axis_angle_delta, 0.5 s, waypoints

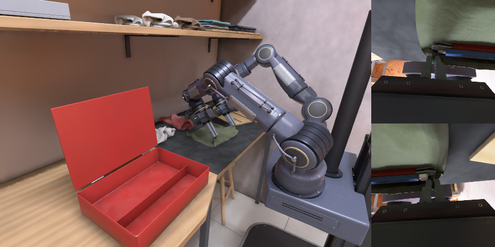R 418 -170 47, -65 7 -75, -11 -99 0, 7. L 439 16 50, -65 7 -76, -11 -99 0, 7. Base. Camera 57 845 471, 51 -77 -38, -83 -56 2

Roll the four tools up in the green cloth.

right position: 1.5 -0.1 -0.6; rotation: -0.14 -0.99 0.00 6.0; gripper: 0.8
left position: 1.4 -0.1 -0.8; rotation: -0.10 -0.99 -0.01 5.7; gripper: 0.7
base: 0.0 0.0 0.0
